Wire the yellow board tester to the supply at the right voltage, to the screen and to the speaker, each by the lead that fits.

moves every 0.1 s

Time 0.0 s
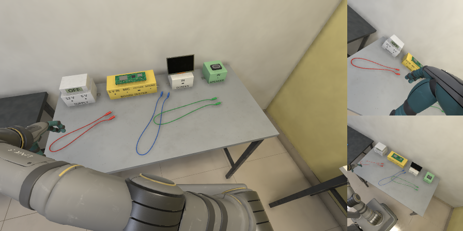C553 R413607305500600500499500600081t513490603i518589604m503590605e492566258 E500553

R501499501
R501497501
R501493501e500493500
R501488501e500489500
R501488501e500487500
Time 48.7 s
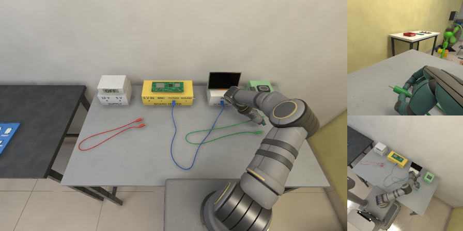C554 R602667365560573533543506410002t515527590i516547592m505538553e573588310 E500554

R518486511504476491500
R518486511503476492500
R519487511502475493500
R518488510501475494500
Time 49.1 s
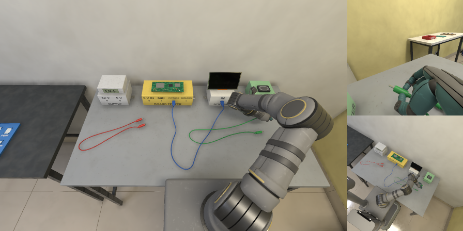C554 R607662369556565551565505424003t515527590i516547592m505538553e573582306 E500554

R517490508499475495500
R516492506497475496500e507485481
R514494504496475497500e507486480
R513496501494475497500e507486479
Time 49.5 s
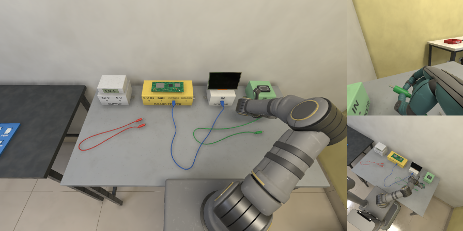C554 R612659372543564564583500444003t515527590i516547592m505538553e575577300 E500554

R511498498493475499500
R509501495491476500500
R507503492490477501500
R505505490488478502500
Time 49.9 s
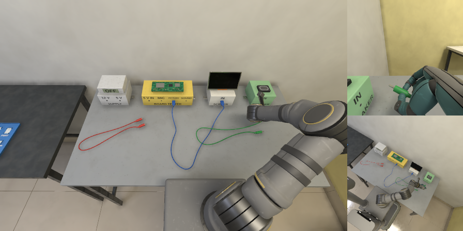C554 R615659371526570567595495468003t515527591i516547592m505538553e576572294 E500554

R503507488487478504500
R501508488485479505500
R500508488486482506500
R499506492487486505500
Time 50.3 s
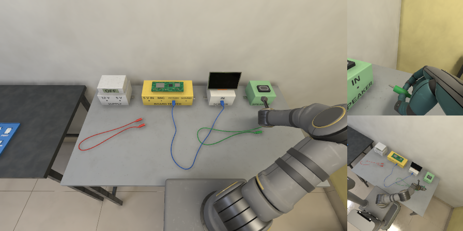C554 R620661364508580560600497491003t515527591i516547592m505538553e581567286 E500554

R499504495491490504500
hold
hold
R500500500499499501500
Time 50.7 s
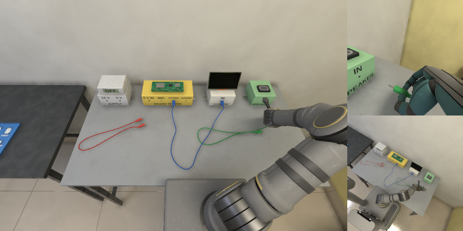C554 R614664366500584554600500500003t515527591i516547592m505538553e575567288 E500554

hold
hold
hold
R501504510
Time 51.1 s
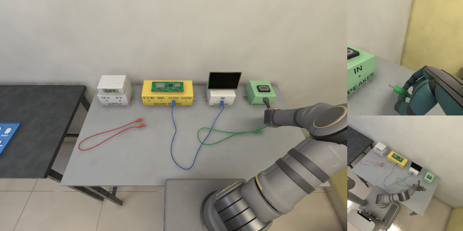C554 R614664366500585553600500500003t515527591i516547592m505538553e575567288 E500554

R501508520499499500500
R502512531
R502513537499498500500e506524523
R501512541499498500500e505527524
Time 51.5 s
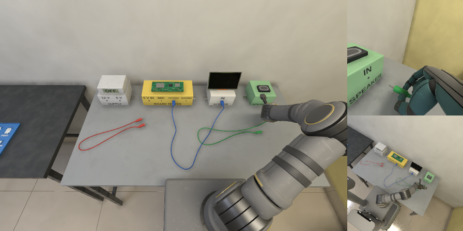C554 R615667373499585552600500501003t515527591i516547592m505538553e576572293 E500554

R501510540
R500507531t501506497
R500504521
hold
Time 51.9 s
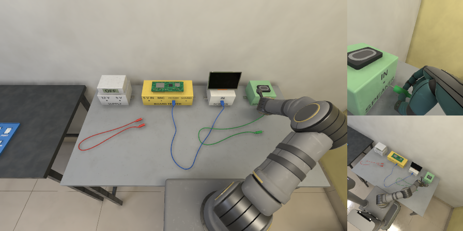C554 R615669384498586552600500502002t515528590i516547592m505538553e577578299 E500554

Rt501505498
hold
hold
R500499502501499499500
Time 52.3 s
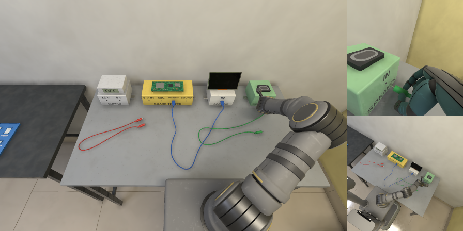C554 R615669385499586552600500502002t516528590i516547592m505538553e577579300 E500554

R500498504
R500498506
R500499506500499500500
R500500506
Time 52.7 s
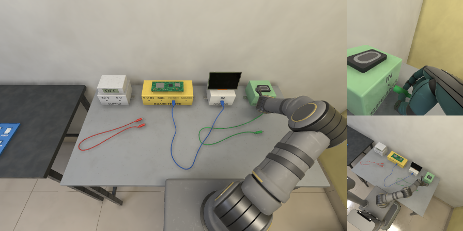C554 R615669387499585552600500504002t516528590i516547592m505538553e577579301 E500554

R500500505
R500500504
hold
hold
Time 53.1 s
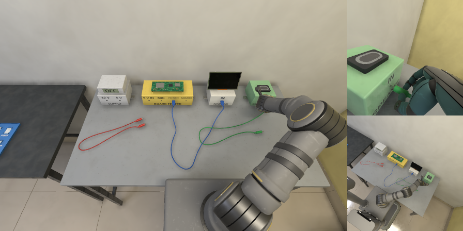C554 R615669388498585552600500504002t515528590i516547592m505538553e577580301 E500554

Rt501506498
Rt501507497i501494496
Rt501508496i501492495
Rt502512495i502490494
R499499503500502500500t503518490i504484489m500500501
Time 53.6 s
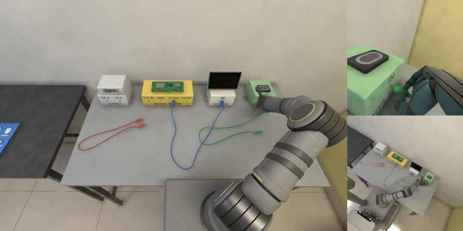C554 R620668385498585552600500504002t515528590i516547591m505538553e582579298 E500554

R499499505500505500500t503523485i505480484
R499500507500507500500i505479483
R499500508500508500500t504523485
R499500508500508500500m500500499
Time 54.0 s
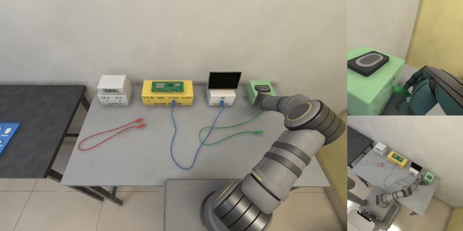C554 R620668386501585552600500498001t514529590i515547591m505538553e581580300 E500554

R499500508500508500500
R499500510500507500500
R499500510500506500500
R499500509
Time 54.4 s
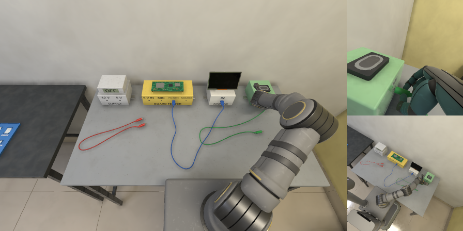C554 R615669391506585552599500490001t512529590i516547591m505538552e575583306 E500554

hold
hold
hold
R500499503500497500500
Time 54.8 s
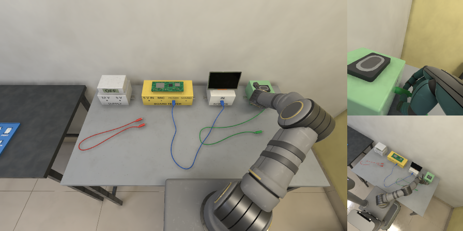C554 R615669391506585552599500488001t512529590i516547591m505538552e575584306 E500554

R500499501500494500500
R500499500500491500500t508523484
R500499498500490500500
hold
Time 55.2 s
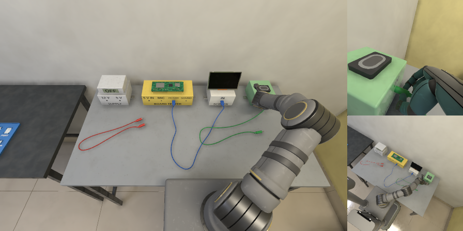C554 R620668388502585552600500497001t514529590i516547591m505538552e580582302 E500554

hold
R500499499
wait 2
Rt503518489i504483488
Rt501507497i501493497
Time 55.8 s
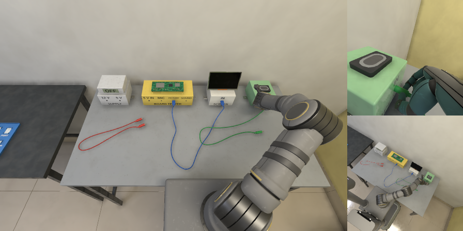C554 R615669390501585552600500499001t515529590i515547592m505538552e576582304 E500554

Rt500499500i500501500
Rt500499500
Rt500498500i500502500
Rt500498499i500502499
Rt500495500i499507499m500500502
Rm500499505
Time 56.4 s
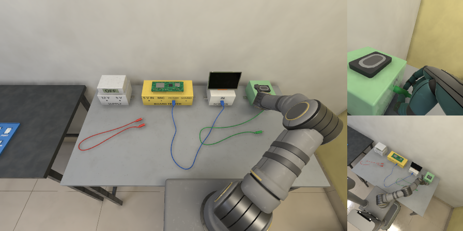C554 R615669390501585552600500499007t515525590i515551591m505538553e576582304 E500554

Rt499498500i499504500m500498506
Rm500499506
R500499500t500501500m500500505
R500494498t500501500
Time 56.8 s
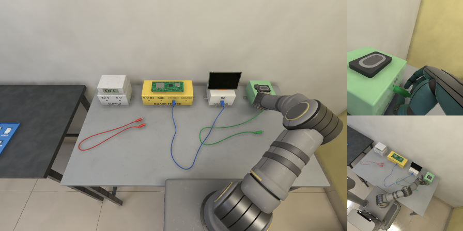C554 R615669390501585552600500499010t514523590i514555591m505536560e576582304 E500554

R500486495
R500476489m500500501
R500470484
R500474484501504501500
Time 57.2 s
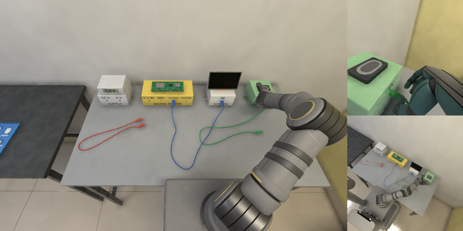C555 R620662385501585552600500499010t515523590i514555591m505536562e580576297 E500554

R501482488501509503500
R500490492502515504500
R500494492502520505500
R498495491503523505500
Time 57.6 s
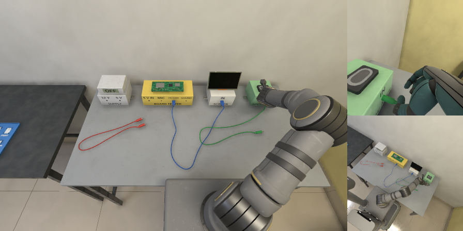C554 R620658381505584554599503486010t515523590i514555591m505536562e578572296 E500554

R496496488503524505500
R493498485502525505500e498499502
R491499482502525505500
R487501479501525504500
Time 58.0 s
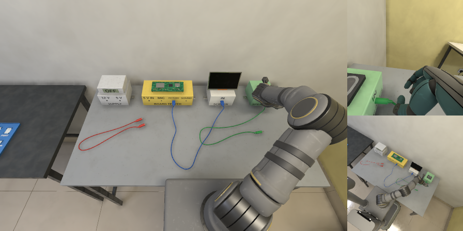C554 R614658380514583554591510461010t515523590i514555591m505536562e572573300 E500554

R484502476501525503500
R480504474500525503500
R478505472499525502500
R476507469499525502500
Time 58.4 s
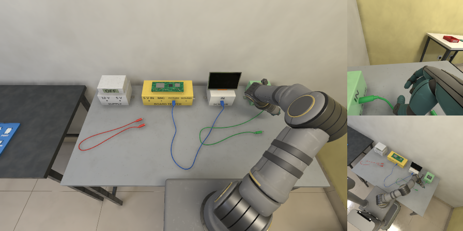C554 R609659372526583549577513438010t515523590i514555591m505536562e570572301 E500554

R474508468498525500500
R472510467497525500500
R471511468496526499500
R470514469496525498500
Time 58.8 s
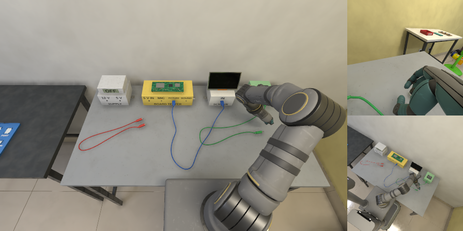C554 R601662361538584539557512419010t515523590i514555591m505536562e567571303 E500554

R471515471495525497500
R473517475494525496500
R476518479494524495500
R482517486494520495500
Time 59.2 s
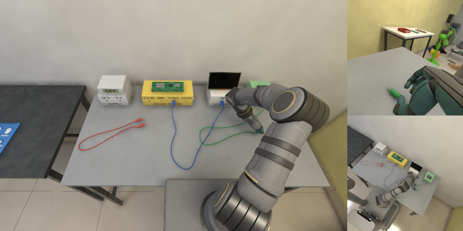C554 R592667352549584522534505406010t515523590i514555591m505536562e565576308 E500554

R488514491495516496500
R493509496496510498500
R497505498
hold
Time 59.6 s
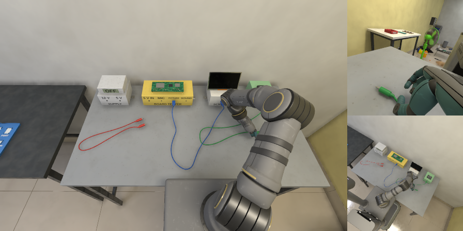C554 R589670350554583511520500402010t515523590i514555591m505536562e564581312 E500554

hold
hold
R507501501t500497500i500502500
R514502502500501500500
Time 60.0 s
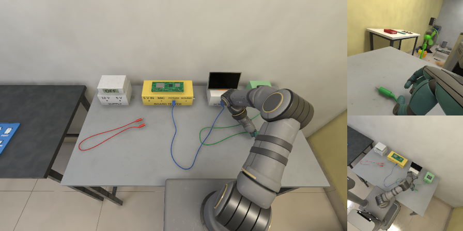C554 R590671350555583511520499402011t515522590i514556591m505536562e564582312 E500554

R521505503i500502500
R523508503501501499500
R520514503
R515519502
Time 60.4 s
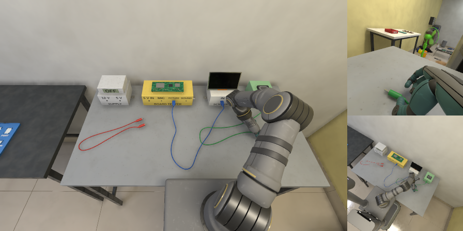C554 R597674351555583510519500402014t515521590i514558591m505536562e566584313 E500554

R510518502
R505514501500500500500
R502508500
hold
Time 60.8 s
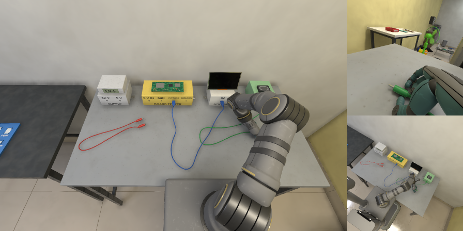C554 R599678351555583511519500402014t515521590i514558591m505536562e567588314 E500554

hold
hold
hold
Rt500505500i500496500
hold
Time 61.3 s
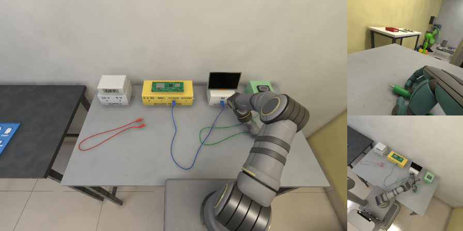C554 R599678351555583511519500402013t515521590i515557591m505536562e567588314 E500554

Ri500496500
Ri500496500
Rt499502500i500496501
Rt499502500i500496501
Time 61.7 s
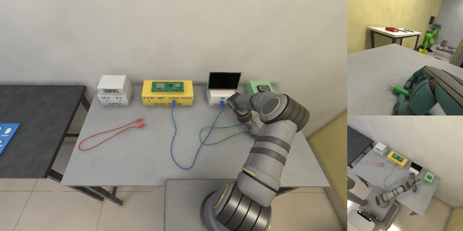C554 R599678351555583511519500402006t515525590i515552591m505536562e567588314 E500554

Rt499503500i500496500
Ri501495500
Rt500503500i501495500
Rt500500499i500499500
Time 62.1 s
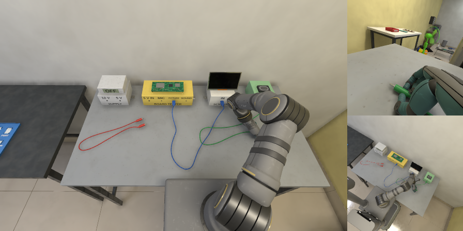C554 R599678351555583511519500402003t515527590i516549592m505536562e567588314 E500554

Rt500505497i501495497m500500499
Rt501509495i502491494m500500497
R500499501t501511495i502490494
R500495500t501512495i501490494m500500497
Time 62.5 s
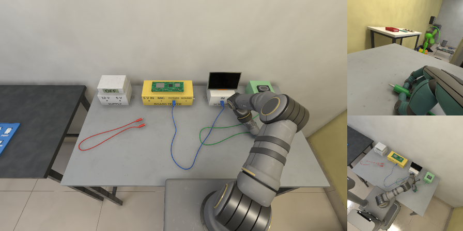C554 R599678351555583511519500402001t515528589i518547591m505536560e567588314 E500554

R500488500t500508498i499493497m500500497
R500481500t501504499i497496498
R500478501500498500500m500500497
R499480503500493500500
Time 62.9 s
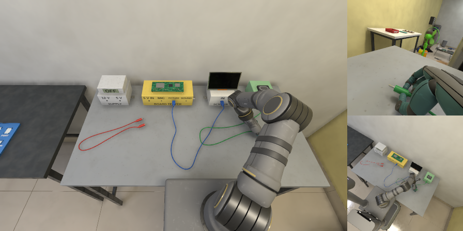C554 R599674351555583511519500402001t514528590i516548591m505536556e567585313 E500554

R494483507500487501500m500500498
R487484513500481501500e495483493
R476484518500478501500m500501498
R464485522500475501500
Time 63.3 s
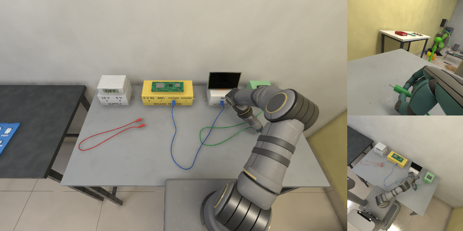C554 R595668354552583520535500406002t515528590i515548591m505537554e565579310 E500554

R453486524501474501500
R443487525500474501500
R436489523500475501500
R432491521500476500500
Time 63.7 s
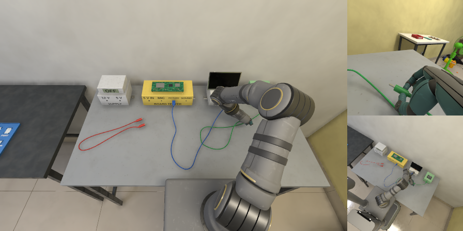C554 R579664363543584533560501420002t515528590i515548591m505537553e559575311 E500554

R430492517500477500500
R428494514500477500500
R427495511500477501500e476498506
R427496508500477501500
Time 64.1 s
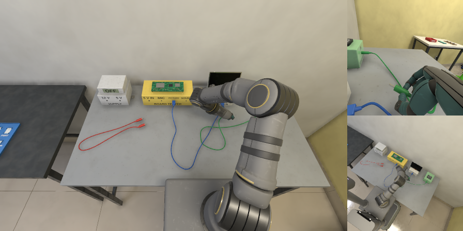C554 R556662368534584543578501437002t515528590i515548591m505537553e550573313 E500554

R427497504500476501500
R428498501499475500500
R431500497499475500500
R436501494499475500500
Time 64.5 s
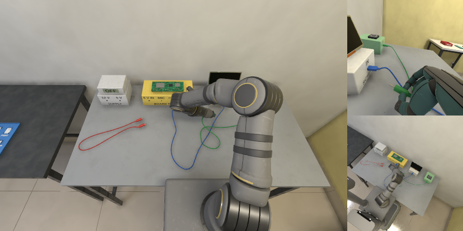C554 R533661369521584550592501460002t515528590i515548591m505537553e542572314 E500554

R445503491499474500500
R455504489499474500500
R467504490499476500500
R480504493499480500500t502505498e499495496
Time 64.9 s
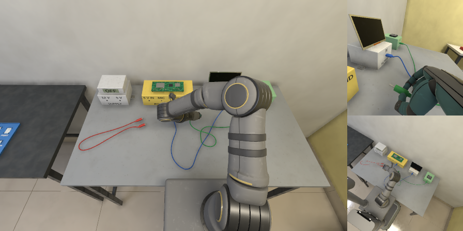C554 R517662366507584553599500487002t515528590i515548591m505537553e537571314 E500554

R490503495499485500500e503496497
hold
R499500499
R500500500
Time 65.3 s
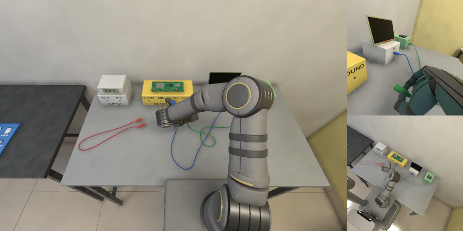C554 R514663365500585553600500500002t516528590i515548591m505537553e537570313 E500554

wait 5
R501499501
hold
hold
hold
R500504510500499500500
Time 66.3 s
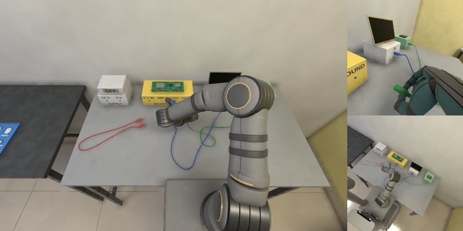C554 R514663365500585553600500500002t516528590i515548591m505537553e537570313 E500554

R499509521499498500500
R498513532498497501500
R497514538497496501500
R498512541496495501500
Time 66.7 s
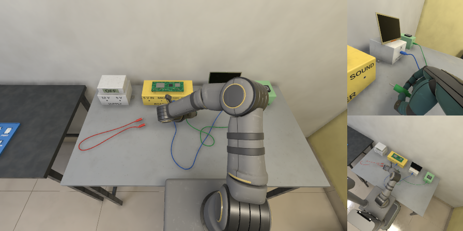C554 R513667373499586551600500502002t516528590i515548591m505537553e537575316 E500554

R498510541497495500500t500506498i501494497
R500506533t500507497i501493496
R500504522499498500500t501508496i502492495
Rt501507497i502493496
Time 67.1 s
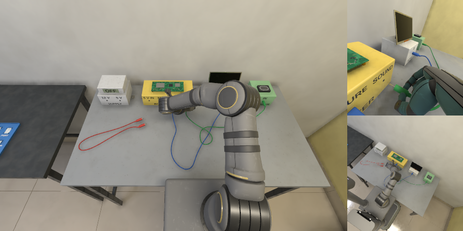C554 R513669384497587548600500506002t515528590i516548591m505537553e536580320 E500554

Rt501504499i501495498
hold
hold
hold
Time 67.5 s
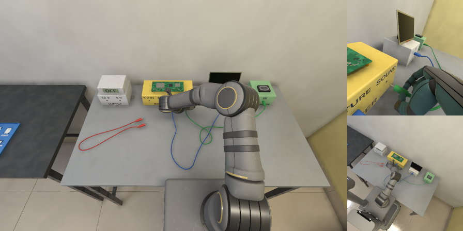C554 R513670385496588548600500507002t516528590i516548592m505537553e536581320 E500554

R500499502500503500500
R499498505500506500500
R499499506
R500499506
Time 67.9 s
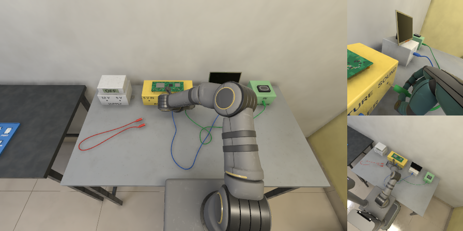C554 R512669386499588548600500502002t516528590i516548592m505537553e535582321 E500554

R501500506
R501499505
R501499504
hold
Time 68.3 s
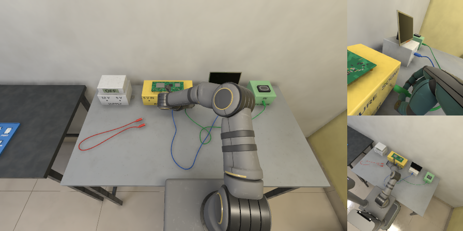C554 R512669388499588548600500501002t515528590i516548592m505537553e534583321 E500554

hold
hold
R500500503500503500500t501508497i501492496
R500500505500505500500t501511495i502490494
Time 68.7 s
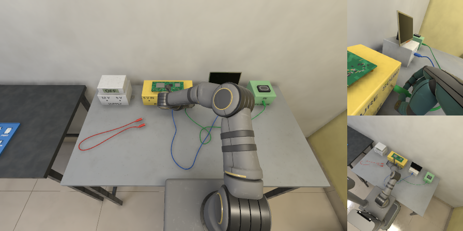C554 R512669388500588548600500500002t515528590i515547591m505537553e534583321 E500554

R500500506500506500500t502512494i503489493
R500500507500507500500t502514493i503487491
R500500507500507500500t503516491i504485489
R500500508500507500500t503518490i504483488
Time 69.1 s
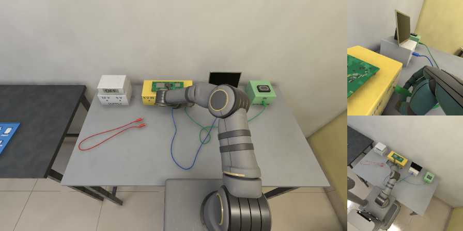C554 R512669390503588548600500493001t514529589i516547591m505537553e532586323 E500554

R501501509500506500500t504520488i504482486
R501500509500505500500t505522486i505480484
R501500508
hold
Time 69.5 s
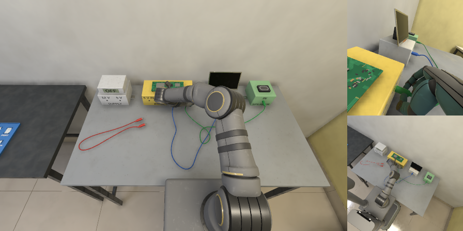C554 R512670392506588548599500488000t513530589i516547591m505537553e531588324 E500554

hold
hold
hold
R501499503500497500500
R501499501500495500500
